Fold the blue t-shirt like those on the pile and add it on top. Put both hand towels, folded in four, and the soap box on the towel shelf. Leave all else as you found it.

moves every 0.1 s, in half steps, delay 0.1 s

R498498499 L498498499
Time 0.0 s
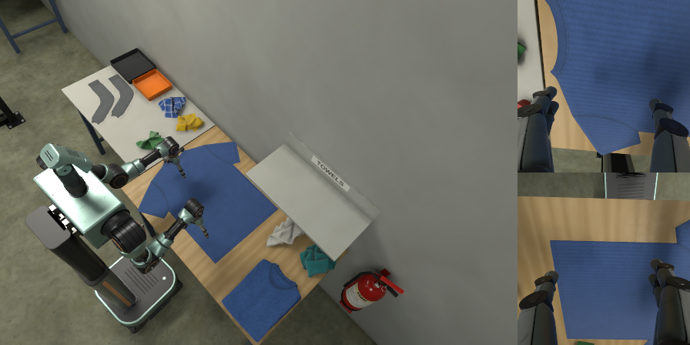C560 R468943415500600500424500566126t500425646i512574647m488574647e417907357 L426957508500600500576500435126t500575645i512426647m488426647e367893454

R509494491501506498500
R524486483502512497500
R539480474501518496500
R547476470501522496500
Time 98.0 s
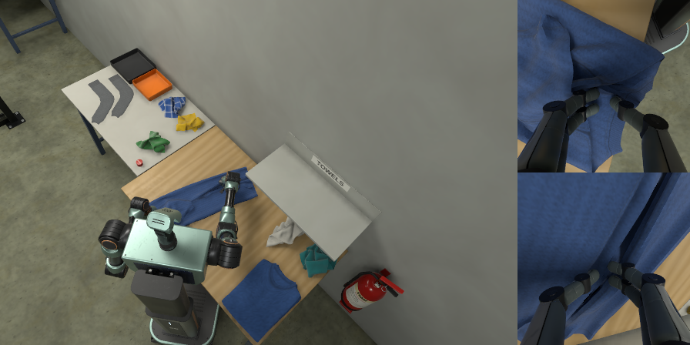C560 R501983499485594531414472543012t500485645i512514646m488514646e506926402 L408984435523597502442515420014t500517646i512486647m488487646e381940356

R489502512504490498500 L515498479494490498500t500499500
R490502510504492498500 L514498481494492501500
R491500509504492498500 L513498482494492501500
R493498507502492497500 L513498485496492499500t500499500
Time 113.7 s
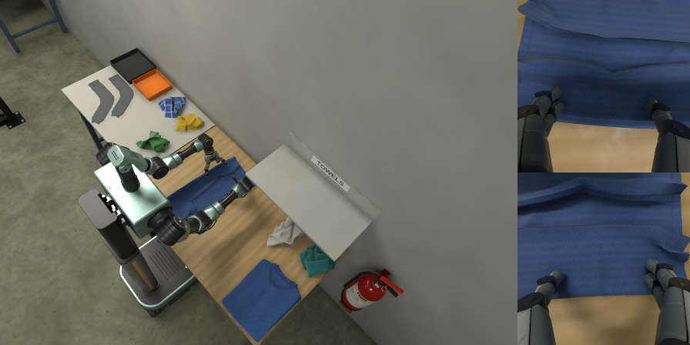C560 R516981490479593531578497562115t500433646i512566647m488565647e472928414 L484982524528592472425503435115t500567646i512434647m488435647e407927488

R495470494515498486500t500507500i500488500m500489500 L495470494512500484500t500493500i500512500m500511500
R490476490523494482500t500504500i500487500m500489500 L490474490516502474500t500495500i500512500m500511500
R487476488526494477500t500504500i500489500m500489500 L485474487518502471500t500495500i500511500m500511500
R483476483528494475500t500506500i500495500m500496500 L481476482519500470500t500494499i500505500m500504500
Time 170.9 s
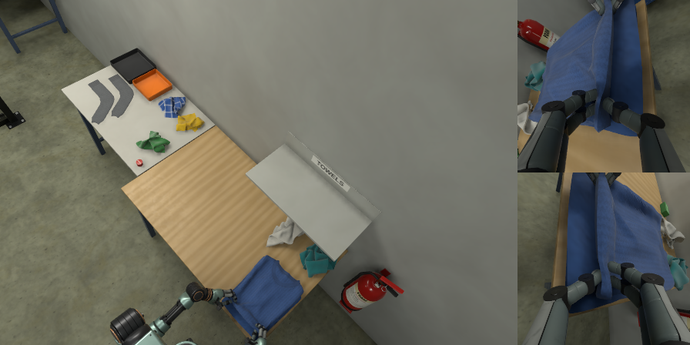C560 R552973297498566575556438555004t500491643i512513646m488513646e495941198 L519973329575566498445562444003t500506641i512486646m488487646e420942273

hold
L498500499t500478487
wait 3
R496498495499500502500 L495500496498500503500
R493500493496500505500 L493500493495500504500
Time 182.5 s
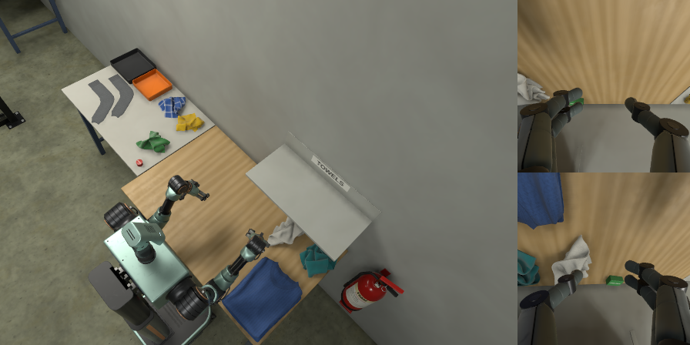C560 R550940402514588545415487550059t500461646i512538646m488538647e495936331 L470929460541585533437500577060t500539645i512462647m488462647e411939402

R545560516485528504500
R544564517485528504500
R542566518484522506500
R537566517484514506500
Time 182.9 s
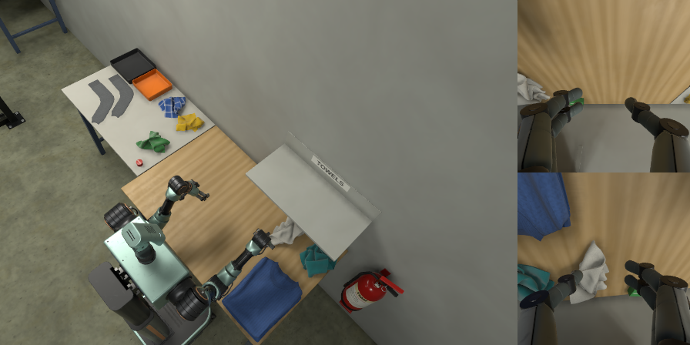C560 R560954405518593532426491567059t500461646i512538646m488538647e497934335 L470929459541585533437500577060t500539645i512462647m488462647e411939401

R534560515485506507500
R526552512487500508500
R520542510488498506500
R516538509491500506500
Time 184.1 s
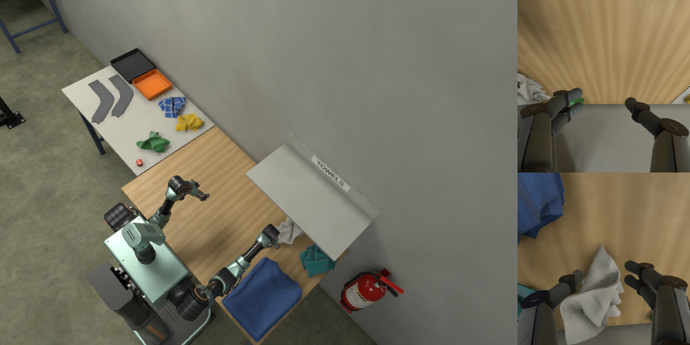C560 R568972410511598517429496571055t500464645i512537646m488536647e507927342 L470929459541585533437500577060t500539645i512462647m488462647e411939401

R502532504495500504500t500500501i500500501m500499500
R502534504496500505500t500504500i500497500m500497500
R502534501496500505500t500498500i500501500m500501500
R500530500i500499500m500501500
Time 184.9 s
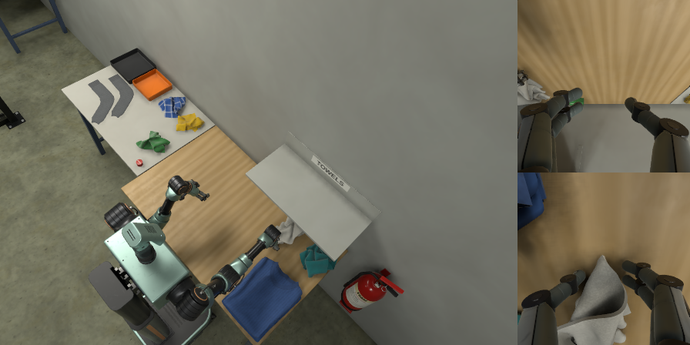C560 R569984411507599512429496571052t500465645i512534647m488534647e511923345 L470929459541585533437500577060t500539645i512462647m488462647e411939401

hold
Rt500503500i500497500m500497500
Rt500513497i500489498m500490498
Rt500505499i500496499m500496499
Rt500515496i500488497m500488497
Rt500499502i500500501m500500501
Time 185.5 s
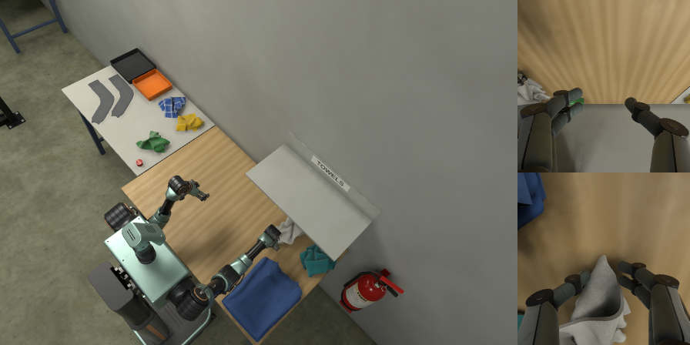C560 R569984411507599512429496571038t500473644i512527646m488528646e511923345 L470929459541585533437500577060t500539645i512462647m488462647e411939401

Rt500503500i500497500m500497500
Rt500509498i500492499m500492499
Rt500515495i500487497m500487497
Rt500522491i500481494m500481494
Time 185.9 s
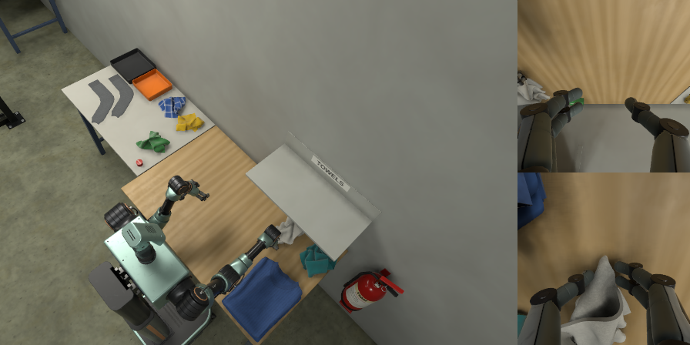C560 R569984411507599512429496571023t500481643i512520645m488522645e511923345 L470929459541585533437500577060t500539645i512462647m488462647e411939401

Rt500519493i500483495m500484495
Rt500511496i500489497m500489497
Rt500504501i500495500m500495500
hold
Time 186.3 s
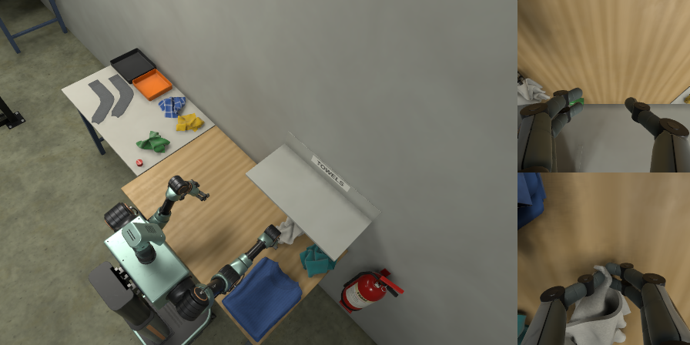C560 R569984411507599512429496571001t500493639i512510643m488511643e511923345 L470929459541585533437500577060t500539645i512462647m488462647e411939401

Rt500502501i500497500m500496500
Rt500509497i500490497m500490497
hold
Rt500517491i500483493m500483493
Rt500519489i500481491m500481492
R498500499t500522487i500479490m500479490
R498502499t500523486i500478489m500479490
Rm500479489
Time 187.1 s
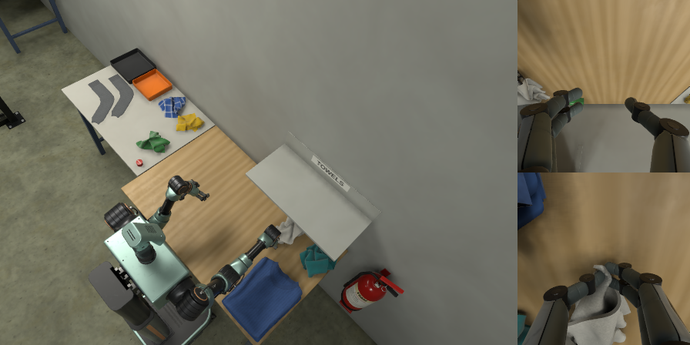C560 R569984411507599512429496571000t500494642i512509645m488509645e511923345 L470929459541585533437500577060t500539645i512462647m488462647e411939401

Rt500523485
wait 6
R500500497
hold
hold
hold
R495486496503500500500
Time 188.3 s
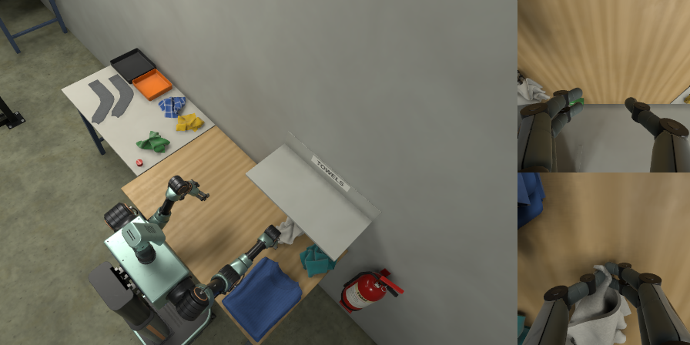C560 R569985411507599513429496571000t500494642i512509645m488509645e511923345 L470929459541585533437500577060t500539645i512462647m488462647e411939401

R491472496506500499500
R488460496508500499500
R485452497510500497500
R481448499512500497500
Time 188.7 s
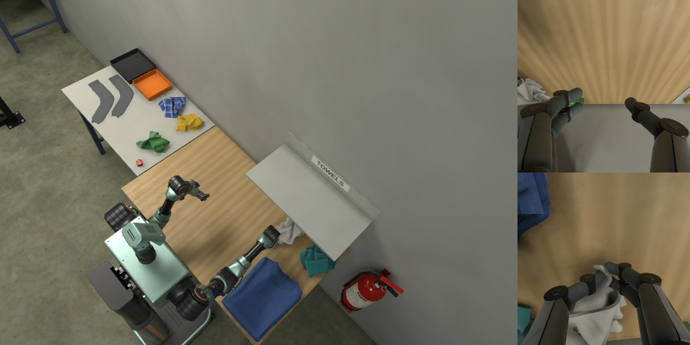C560 R567979411508598517429494571000t500494642i512509645m488509645e509926343 L470929459541585533437500577060t500539645i512462647m488462647e411939401

R477444501517502497500
R476444502517502497500
R474446506517502497500
R473452507517502497500
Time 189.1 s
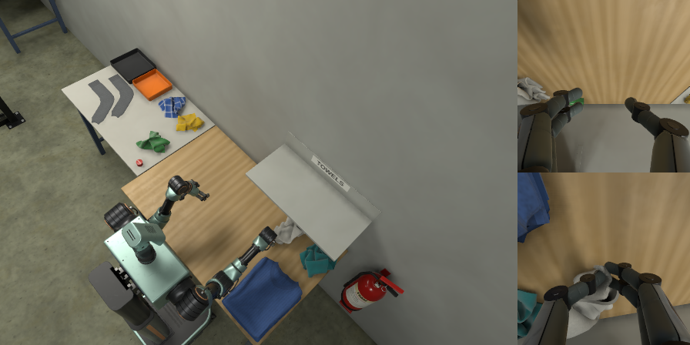C560 R563967411511595528430487570000t500494641i512509645m488509645e504930339 L470929459541585533437500577060t500539645i512462647m488462647e411939401

R474458508517502497500m500479489
R476464510514502498500
R480472508511502498500
R489482505
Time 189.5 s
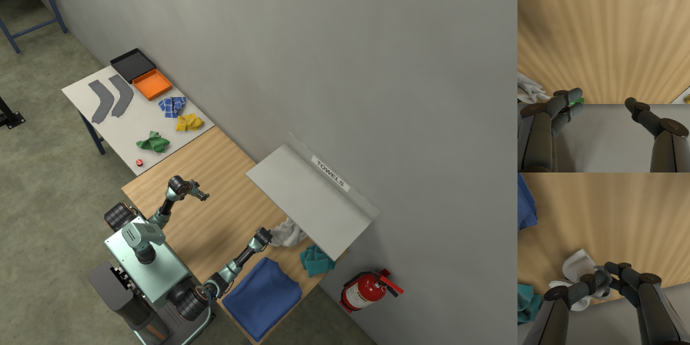C560 R558959413513592538431481570000t500494641i512509645m488509645e498932337 L470929459541585533437500577060t500539645i512462647m488462647e411939402

hold
hold
R498498499
hold
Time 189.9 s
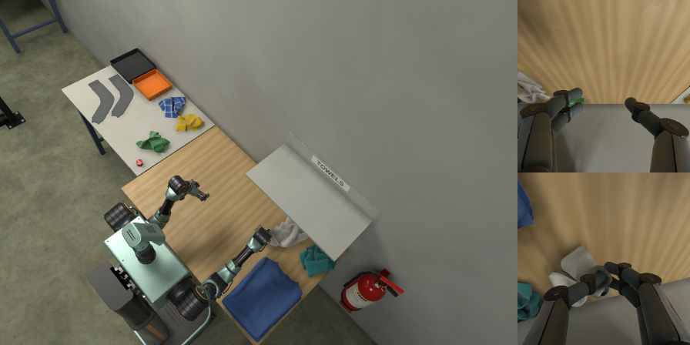C560 R557958414513591540431480569000t500494641i512509645m488509645e497933337 L470929459541585533437500577060t500539645i512462647m488462647e411939402

hold
hold
B499505500
B496514500
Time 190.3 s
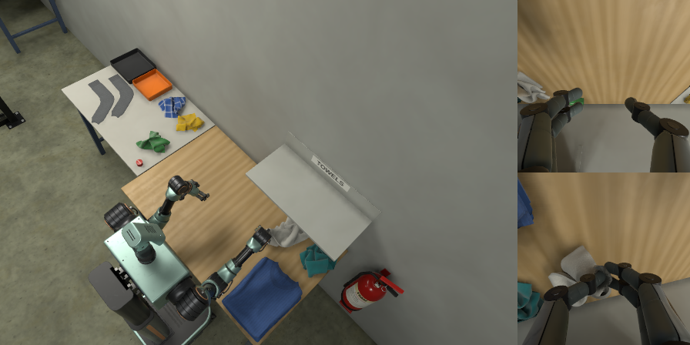C560 R557958414513591540431480569000t500494641i512509645m488509645e497933338 L470929459541585533437500577060t500539645i512462647m488462647e411939401

B493526500
B490537500
B487547500
B485555500
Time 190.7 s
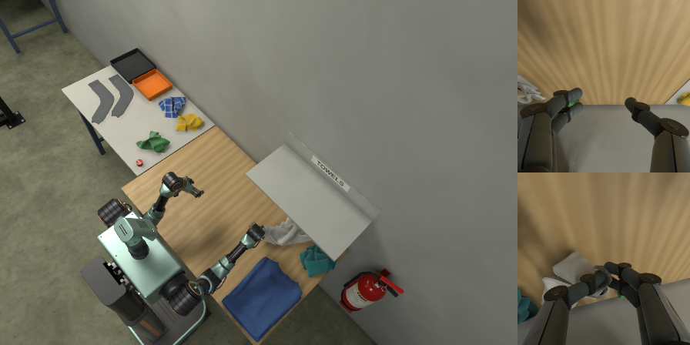C560 R546958420513591540431479569000t500494641i512509645m488509645e488933343 L460929465541585534437500577060t500539645i512462647m488462647e402939407

B483561499
B483562499
B482565500
B482565500
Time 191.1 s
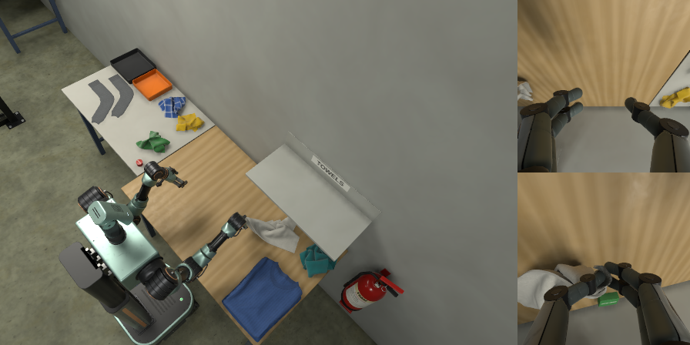C560 R523958433513591540431480570000t500494641i512509645m488509645e466933355 L436929478541585533437500578060t500539645i512462647m488462647e380939419

B482563500
B484556500
B486551500
B489543500
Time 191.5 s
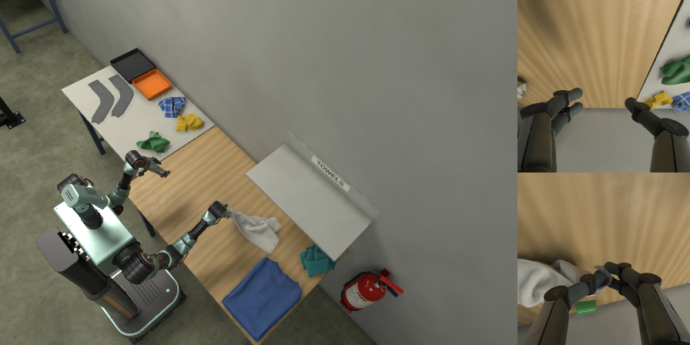C560 R499957446513591539431480570000t500494641i512509645m488509645e442933368 L412929492541585533437500578060t500539645i512462647m488462647e356939432

B492532500
B494521500
B497510500
hold
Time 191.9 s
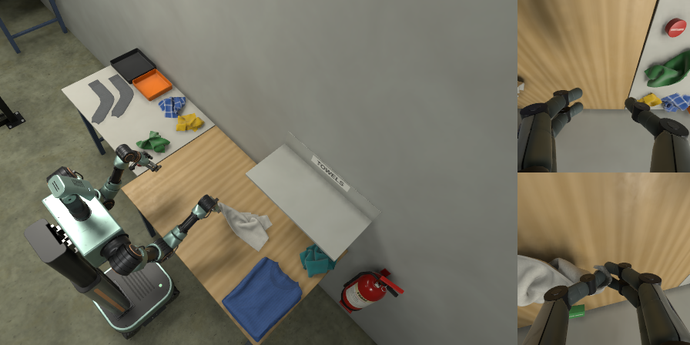C560 R488958453513591539431480570000t500494641i512509645m488509645e429933376 L401929498541585533437500578060t500539645i512462647m488462647e343939440

hold
hold
hold
hold
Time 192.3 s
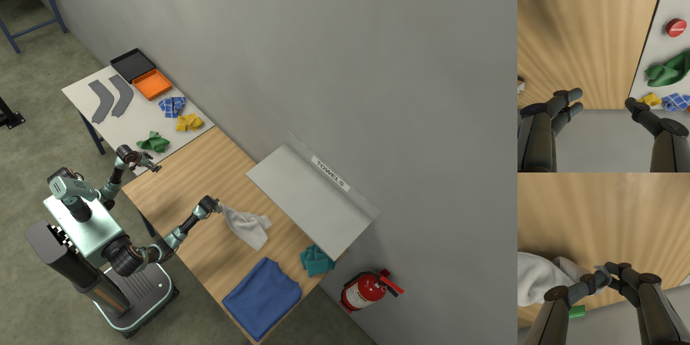C560 R489958452513591540431479570000t500494641i512509645m488509645e428933376 L402929498541585533437500578060t500539645i512462647m488462647e343939440

hold
hold
hold
hold
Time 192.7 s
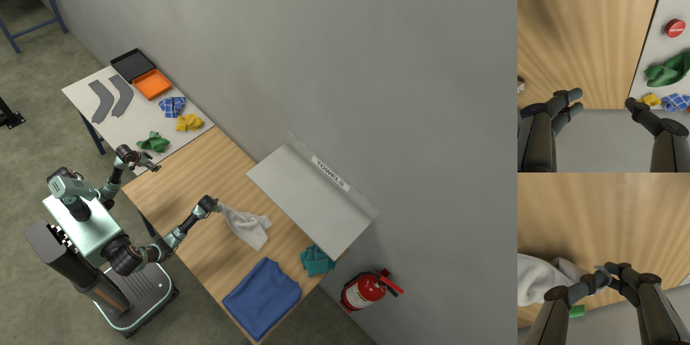C560 R488958452513591540431480570000t500494641i512509645m488509645e428933376 L402929498541585533437500578060t500539645i512462647m488462647e342939440

hold
R499482502505506504500
R499466504510510507500
R500458507511512508500
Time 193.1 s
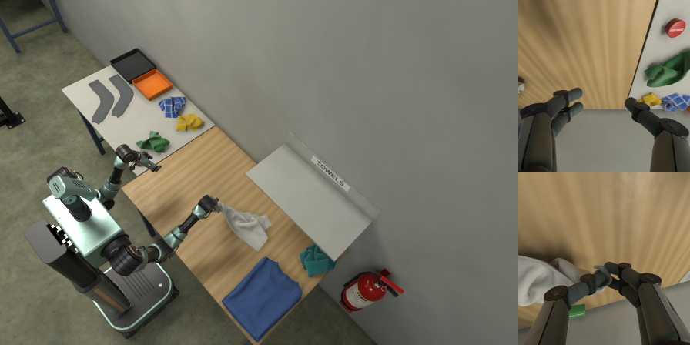C560 R488956453512590541433477571000t500494641i512508645m488509645e429933376 L402929498541585533437500578060t500539645i512462647m488462647e342939440

R500456507511514508500
R500456507511514508500
R500454507513514509500
R500454507512514511500
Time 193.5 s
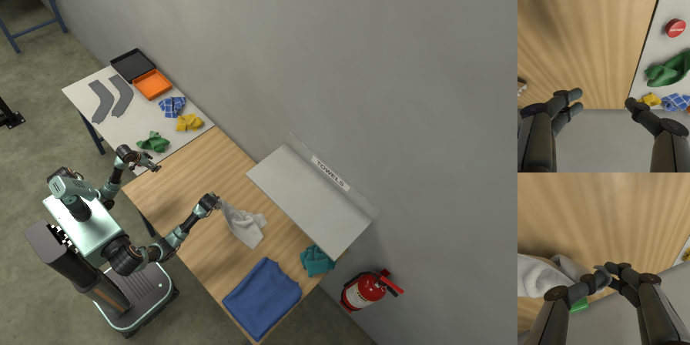C560 R488947455511587547442467575000t500494641i512508645m488509645e431932377 L402929498541585533437500578060t500539645i512462647m488462647e342939440

R499450509512516511500
R499448509515516511500
R497448510516516512500
R499444512516518512500
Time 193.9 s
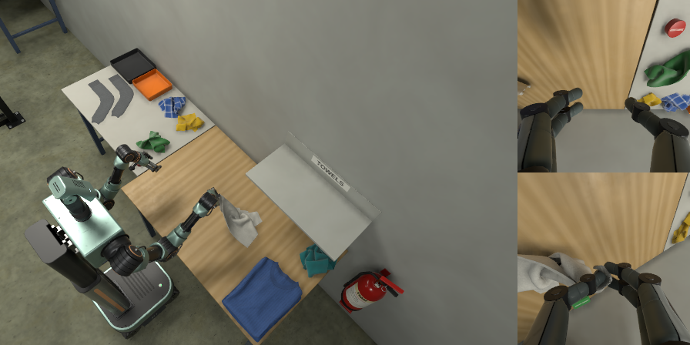C560 R488937457510583554454455577000t500494641i512508645m488509645e434930378 L402929498541585533437500578060t500539645i512462647m488462647e342939440

R499440512515520513500
R497440510517520514500
R496434512519522514500
R496434512519522518500
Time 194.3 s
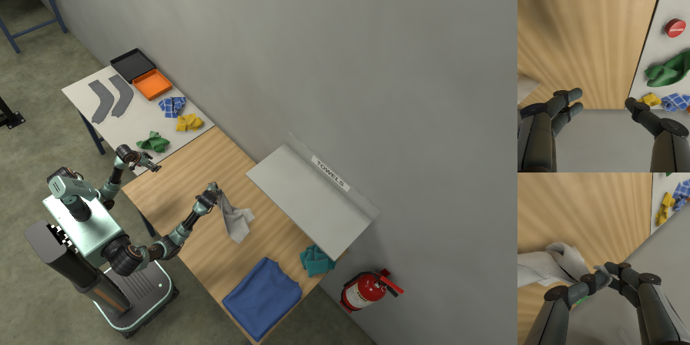C560 R488924460510577562471442576000t500494641i512508645m488509645e437928379 L402929498541585533437500578060t500539645i512462647m488462647e342939440

R495432514519520521500
R497432515517518524500
R494430515517518527500
R493428517519518528500
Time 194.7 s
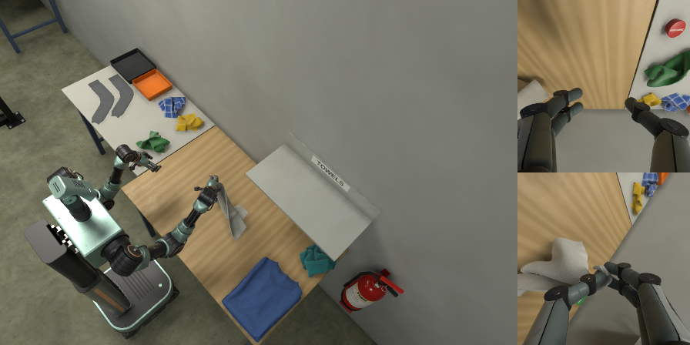C560 R487908464507570571496429570000t500495641i512508645m488509645e443923383 L402929498541585533437500578060t500539645i512462647m488462647e342939440

R493428517519518528500
R493426517519520528500
R493428517519520528500t500522486
R491430516519518528500
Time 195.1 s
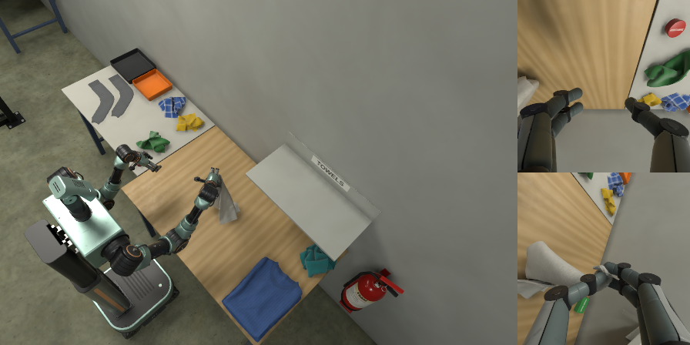C560 R486895468504562578518422560000t500495641i512508645m488509645e446920385 L402929498541585533437500578060t500539645i512462647m488462647e342939440

R491430516519518528500
R489430515519520528500
R491434513519520528500m500478489
R490434510519518528500
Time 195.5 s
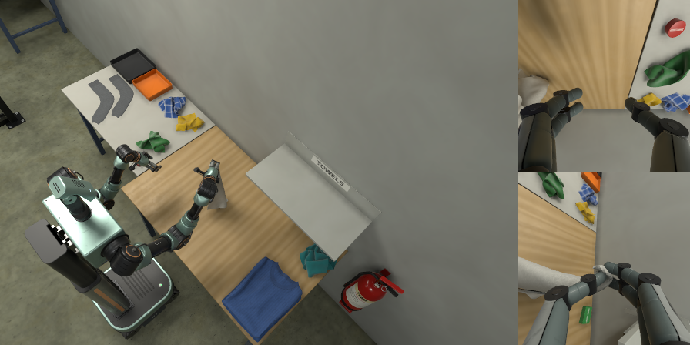C560 R484880472504552585542422546000t500495641i512508645m488509645e449915389 L402929498541585533437500578060t500539645i512462647m488462647e342939440

R490440507515514528500
R490440507513512529500t500522486
R491444506512512528500i500479488
R492448504512510528500
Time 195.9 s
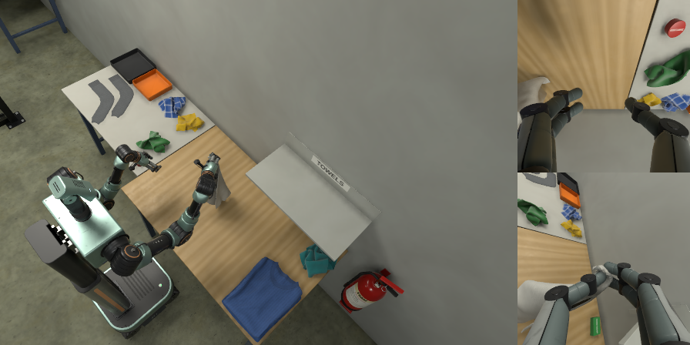C560 R483868474503544590563429533000t500495641i512508645m488509645e451910392 L402929498541585533437500578060t500539645i512462647m488462647e342939440

R492448504510510527500
R492454504510510524500
R490456503510508524500
R493458503510508524500
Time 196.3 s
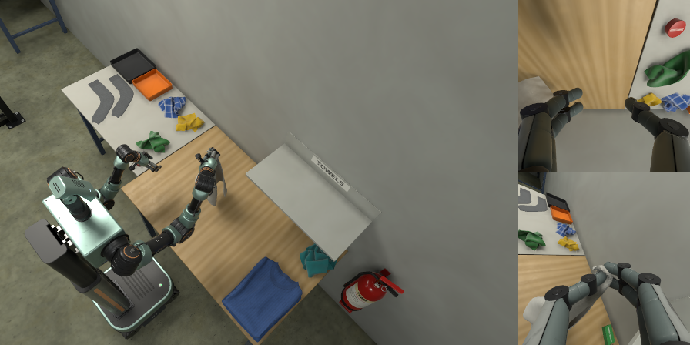C560 R481858475501538593577441523000t500496641i512508645m488509645e453906395 L402929498541585533437500578060t500539645i512462647m488462647e342939440

R493460503509508521500i500478488
R493464503508508520500
R493464503508508520500
R494466501507506517500
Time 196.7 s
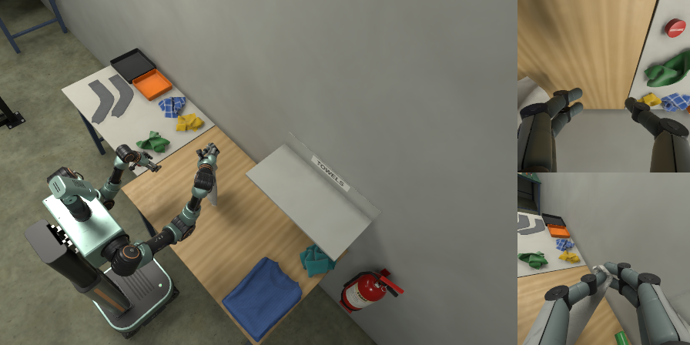C560 R480850476501533595587453515000t500496641i512508645m488509645e454902396 L402929498541585533437500578060t500539645i512462647m488462647e342939440

R494468501507506517500
R496468499507506517500
R494472501506506516500
R496480499505504511500
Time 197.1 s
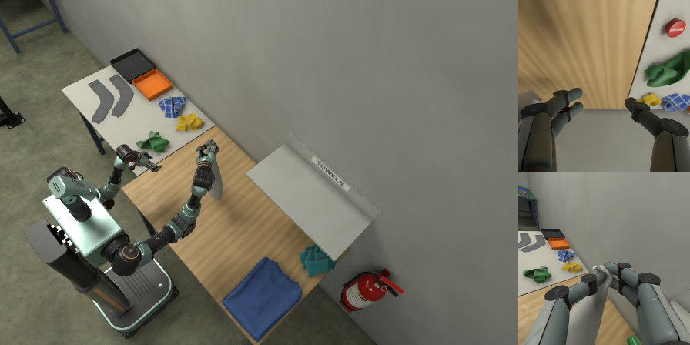C560 R479843477501528596593464509000t500496641i512508645m488509645e455899398 L402929498541585533437500578060t500539645i512462647m488462647e342939440

R498490499502502504500
hold
hold
hold
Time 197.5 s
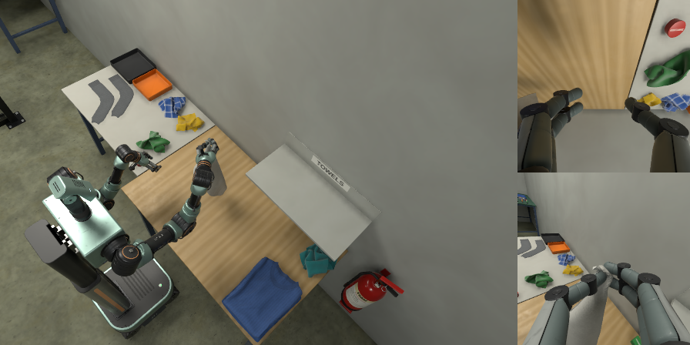C560 R479842477502527596594467508000t500496641i512508645m488509645e455898399 L402929498541585533437500578060t500539645i512462647m488462647e342939440

R497498498
hold
hold
hold
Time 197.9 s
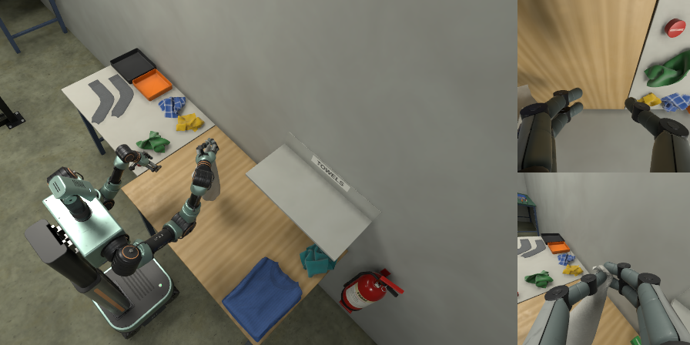C560 R479842477502527596594467508000t500496641i512508645m488509645e455898399 L402929498541585533437500578060t500539645i512462647m488462647e342939440

hold
hold
hold
hold
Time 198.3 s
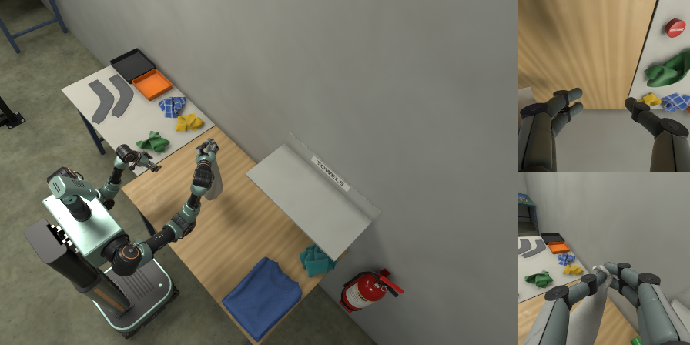C560 R479842477502527596594467508000t500496641i512508645m488509645e455898399 L402929498541585533437500578060t500539645i512462647m488462647e342939440

hold
hold
hold
hold
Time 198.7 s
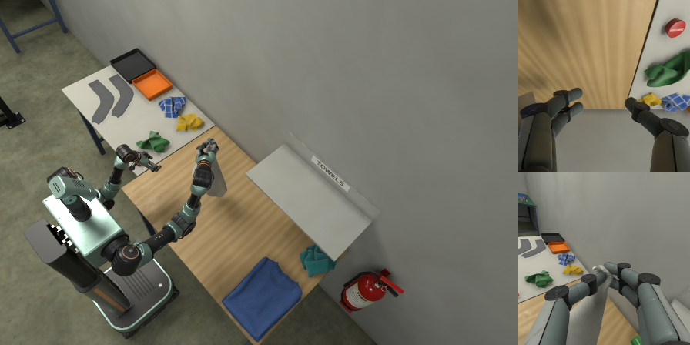C560 R479842477502527596594467508000t500496641i512508645m488509645e455898399 L402929498541585533437500578060t500539645i512462647m488462647e342939440

hold
hold
hold
hold
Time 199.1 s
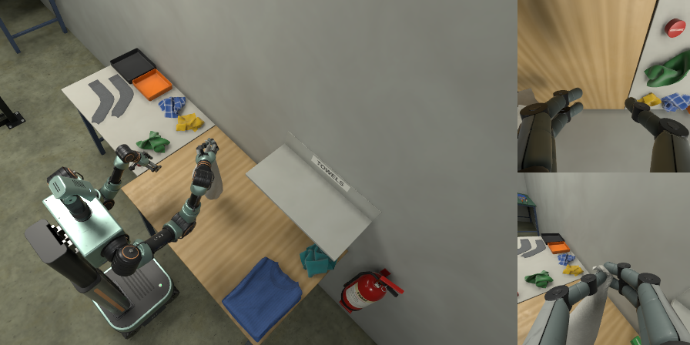C560 R479842477502527596594467508000t500496641i512508645m488509645e455898399 L402929498541585533437500578060t500539645i512462647m488462647e342939440

hold
hold
hold
hold
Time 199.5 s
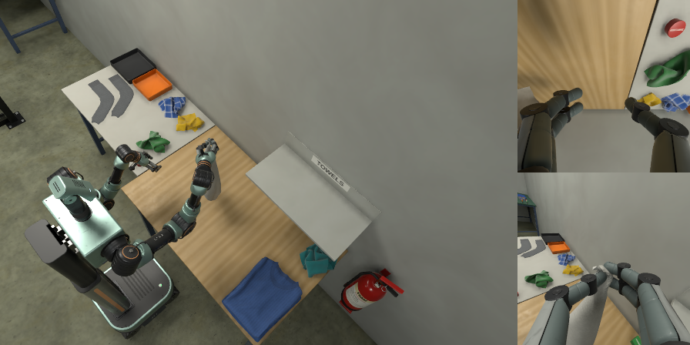C560 R479842477502527596594467508000t500496641i512508645m488509645e455898399 L402929498541585533437500578060t500539645i512462647m488462647e342939440

hold
hold
L500494497496496495500
L500492497490492490500
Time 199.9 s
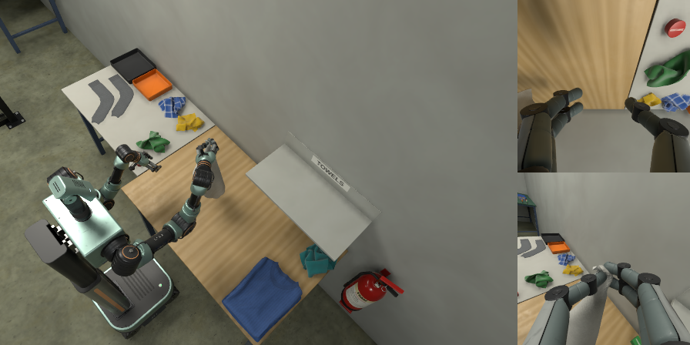C560 R479842477502527596594467508000t500496641i512508645m488509645e455898399 L402929498541585533437500577060t500539645i512462647m488462647e342939440

L500490497489490487500
L500490497488490486500
L500490497488490486500
L500490497488490486500
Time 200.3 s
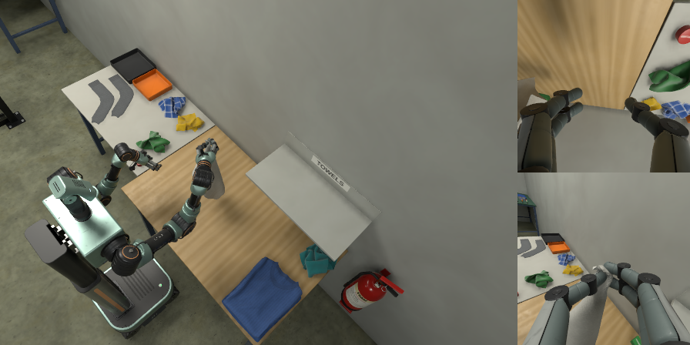C560 R479842477502527596594467508000t500496641i512508645m488509645e455898399 L402927497547583529432513572060t500539645i512462647m488462647e337939445

L501490496488490486500
L501490496486490485500
L502490497484488484500
L500490497484488484500
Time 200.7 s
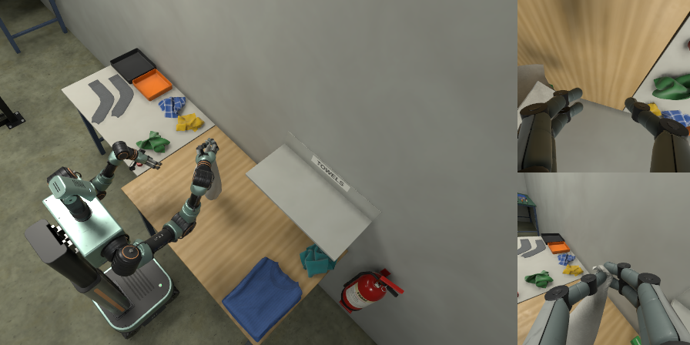C560 R479842477502527596594467508000t500496641i512508645m488509645e455898399 L403925497553581526428526565060t500539645i512462647m488462647e329938452

L501488496486488482500
L502488497486488482500
L504490495483486483500
L504490495481486482500
